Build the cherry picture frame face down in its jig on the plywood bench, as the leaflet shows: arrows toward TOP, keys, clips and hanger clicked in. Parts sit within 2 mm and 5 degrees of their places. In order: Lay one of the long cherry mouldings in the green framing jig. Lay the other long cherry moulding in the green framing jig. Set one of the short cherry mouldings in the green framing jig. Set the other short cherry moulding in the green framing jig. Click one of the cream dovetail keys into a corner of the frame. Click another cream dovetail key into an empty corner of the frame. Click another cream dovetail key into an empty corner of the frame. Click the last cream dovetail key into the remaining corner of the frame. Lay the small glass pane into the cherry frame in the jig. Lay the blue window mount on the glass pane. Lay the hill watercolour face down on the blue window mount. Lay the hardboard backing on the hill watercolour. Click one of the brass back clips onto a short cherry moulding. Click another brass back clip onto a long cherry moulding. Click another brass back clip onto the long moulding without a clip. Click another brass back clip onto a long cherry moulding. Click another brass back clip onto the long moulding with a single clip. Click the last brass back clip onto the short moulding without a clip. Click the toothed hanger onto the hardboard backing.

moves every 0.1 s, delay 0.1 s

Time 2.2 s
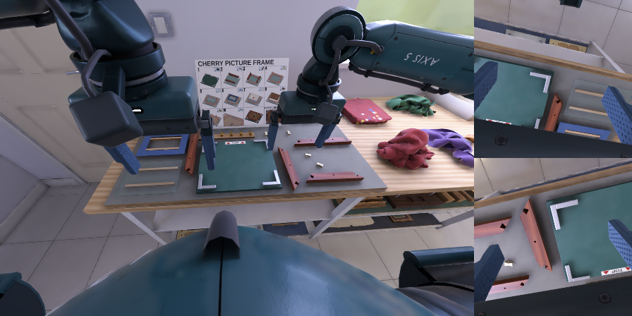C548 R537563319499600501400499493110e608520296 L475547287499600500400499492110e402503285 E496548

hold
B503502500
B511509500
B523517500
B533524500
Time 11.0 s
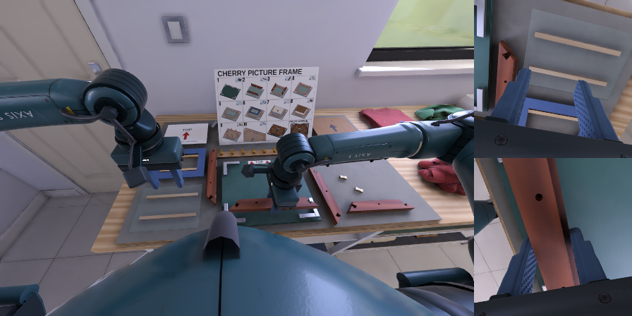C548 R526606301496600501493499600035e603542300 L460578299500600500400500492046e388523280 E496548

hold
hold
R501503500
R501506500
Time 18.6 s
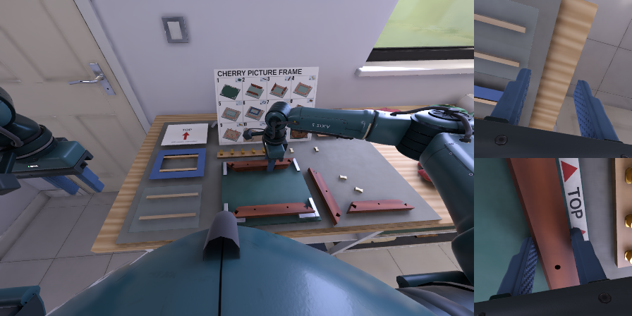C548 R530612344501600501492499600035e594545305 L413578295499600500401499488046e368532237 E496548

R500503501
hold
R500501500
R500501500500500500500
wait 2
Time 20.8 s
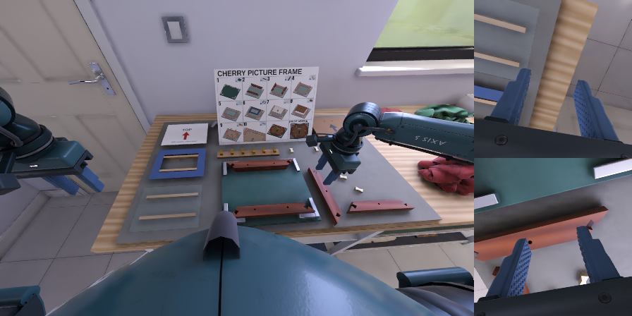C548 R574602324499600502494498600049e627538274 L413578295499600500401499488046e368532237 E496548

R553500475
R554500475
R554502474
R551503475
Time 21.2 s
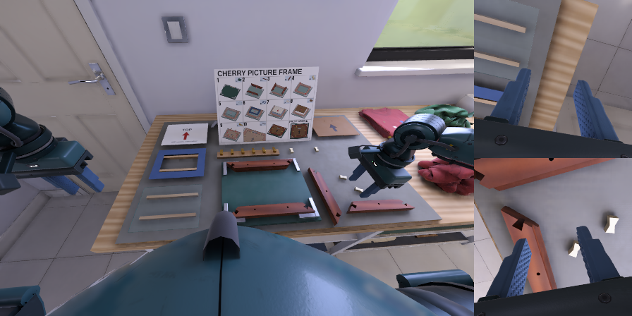C548 R598602313499600501494498600049e635535251 L413578295499600500401499488046e368532237 E496548

R541509480
R525519488
R511520495
R503511498
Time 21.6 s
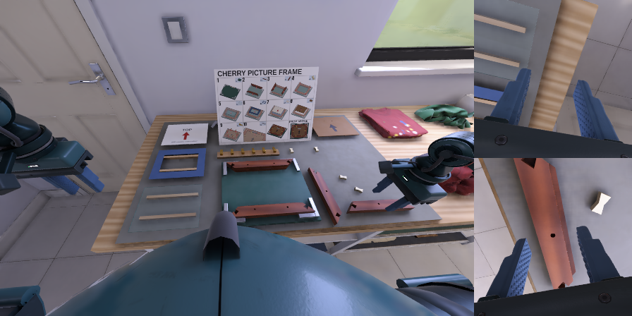C548 R613608306499600501494499600049e637533236 L413578295499600499401499488046e368532237 E496548

hold
hold
hold
R501503501500501500496
R501507501
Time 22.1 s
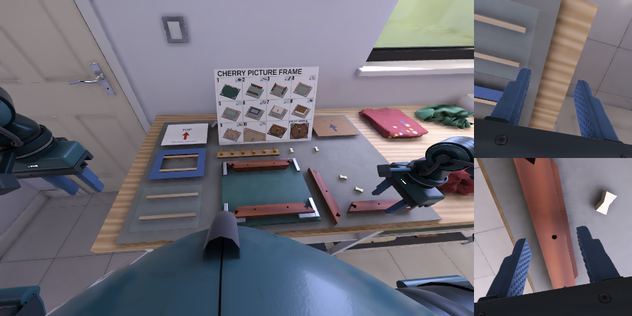C548 R613609306500600501494499600049e637533237 L413578295499600500401499488046e368532237 E496548

R501515501
R500519500
R500514500
R500505500500500500460
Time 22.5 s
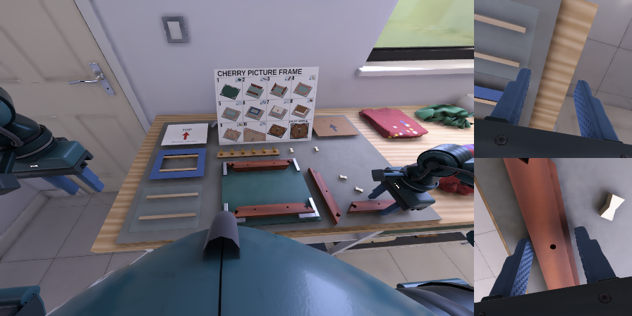C548 R613616306499600501495499600045e637534239 L413578295499600500401499489046e368532237 E496548

R500501500500500500460
R500500500500500500464
hold
R500497500
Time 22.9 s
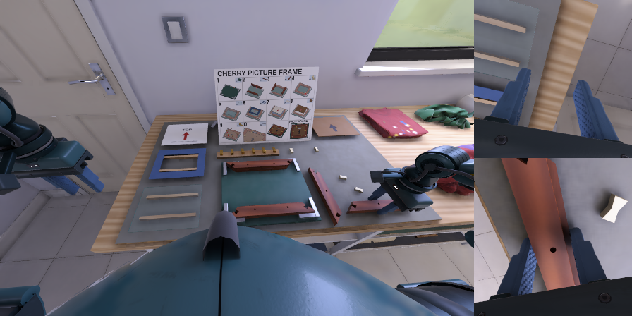C548 R613616306499600501495499600035e637534239 L413578295499600500401499489046e368532237 E496548

R499484500500499500500
R496470502500497500500e501500492
R482468506500486500500e500502503
R467475511500474500500e500503518
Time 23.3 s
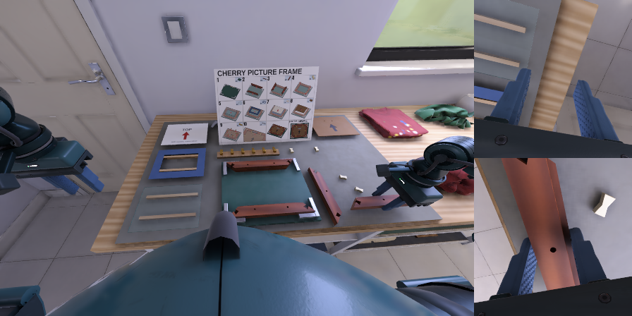C548 R612607307500600501491499600035e637533237 L413578295499600500401499488046e368531237 E496548

R455486515500465500500
R449496517500461500500
R447500517500459500500
R447500517500459500500e490505548
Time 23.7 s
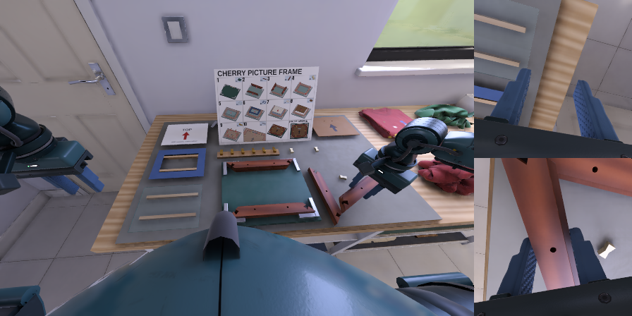C548 R589603314500600501435499576035e635536254 L413578295499600499401499488046e368532237 E496548

R447500517500459500500e485503550
R447500517500459500500e481503550
R448500516500460501500e476502549
R450501516500462501500e474504545
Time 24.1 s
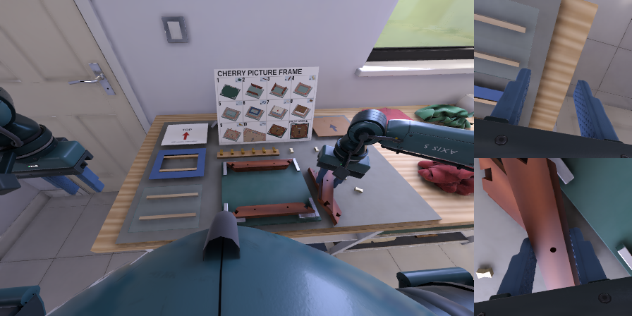C548 R569603320500600501405500532035e629537270 L414578295499600500401499489046e368532237 E496548

R461506512500470500500e477506535
R474511508500480500500e483506523
R488508504500490501500e492503510
hold
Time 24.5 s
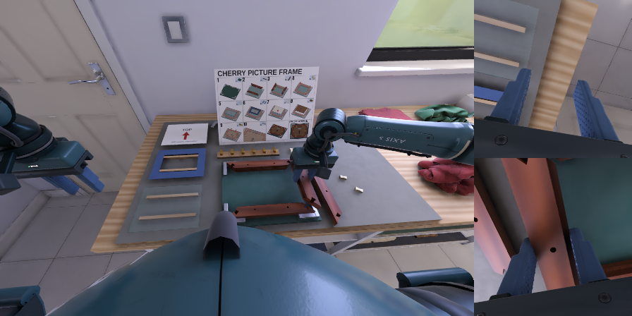C548 R554606324499600500400499493035e619539286 L414578295499600499401499489046e368532237 E496548

hold
hold
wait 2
R501502499
R501505499
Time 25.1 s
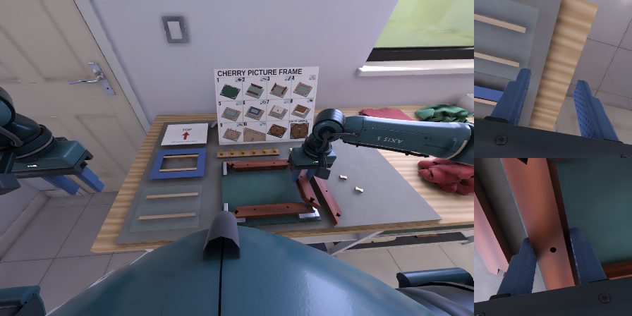C548 R554606324499600500400499492035e619539286 L413578295499600500401499488046e368532237 E496548

R500507500
R499507500
R498505500
R497503500
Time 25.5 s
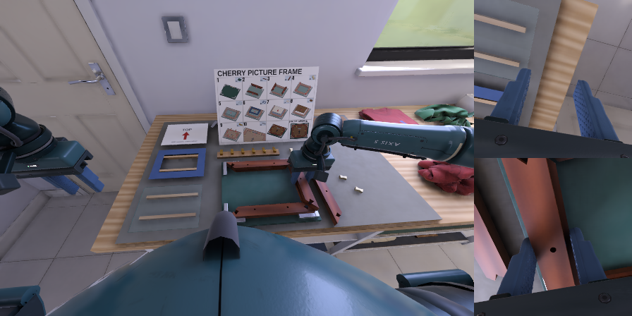C548 R554609324499600500400499492035e619540286 L413578295499600500401499488046e368532237 E496548

R497501500
R497501500
R499502500
R500504499
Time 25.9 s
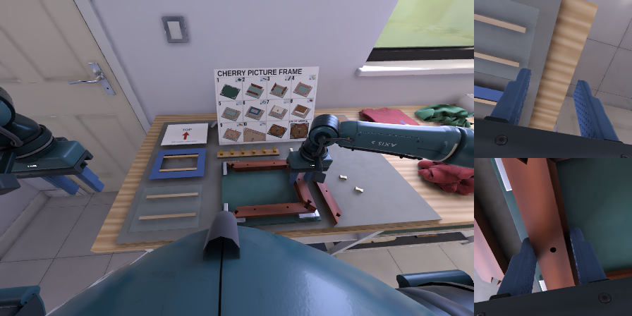C548 R553610324499600500400499493035e618541287 L413578295499600500401499488046e368532237 E496548

R500505499
R500506499
R500507500
R501505500
